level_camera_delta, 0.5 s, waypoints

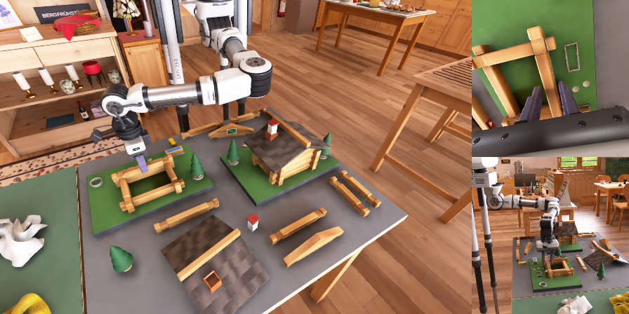R -293 504 516, 1 100 0, -49 0 87, 30. Base. Camera 1372, 0 67 74, 100 0 0

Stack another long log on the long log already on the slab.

R565449475500500500500 B500500500
